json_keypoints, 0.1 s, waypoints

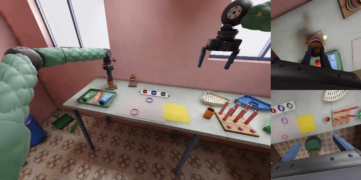R 711 -235 374, 0 0 -100, 0 -100 0, 110. L 936 482 133, 0 0 -100, -55 -83 0, 27. Base. Camera 150 23 542, 81 21 -55, 25 -97 0
{"right": {"points": [711.0, -234.9, 494.5, 710.7, -170.1, 374.3, 710.7, -300.1, 374.6]}, "left": {"points": [936.1, 482.7, 252.9, 923.0, 462.8, 133.0, 948.9, 501.8, 132.8]}, "base": [0.0, 0.0, 0.000]}

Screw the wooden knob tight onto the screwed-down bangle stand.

{"right": {"points": [711.4, -235.2, 494.1, 711.2, -170.3, 374.0, 711.2, -300.3, 374.1]}, "left": {"points": [936.3, 481.7, 250.9, 925.8, 466.2, 130.8, 947.1, 497.4, 130.9]}, "base": [0.0, 0.1, 0.001]}
